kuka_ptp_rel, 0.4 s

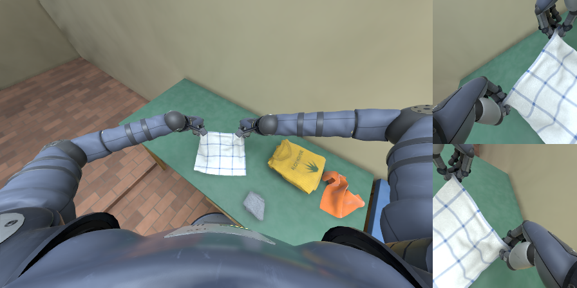R joints 81 39 -113 105 35 -46 72, 534 -109 949, 0 0 -100, 93 38 0, 0, tips 15 44 122, 22 55 125, 4 54 124, -12 51 122, -28 52 109. L joints 51 41 -74 105 34 -59 47, 532 112 950, -1 0 -100, -93 37 0, 0, tips 15 -46 122, 21 -57 125, 4 -55 124, -13 -53 122, -28 -55 109. Torso joints 831. Base. Head 3 58. Camera 119 4 1528, 53 3 -85, 5 -100 0

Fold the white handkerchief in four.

R: PTP_REL {A1 -2.19, A2 -3.91, A3 0.10, A4 -10.08, A5 2.47, A6 5.36, A7 -3.70}
L: PTP_REL {A1 0.35, A2 -4.06, A3 -0.19, A4 -10.41, A5 1.71, A6 5.22, A7 -4.53}
